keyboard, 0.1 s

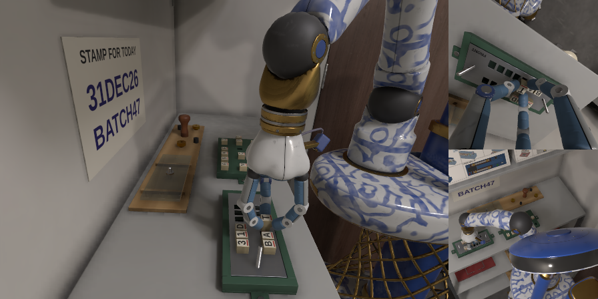R 82 255 318, 0 100 0, 1 0 -100, 17, tips 0 -16 146, 14 8 147, -15 8 146. Base. Camera 307, 2 40 91, 100 -5 0

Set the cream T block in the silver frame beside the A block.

> s1 x15
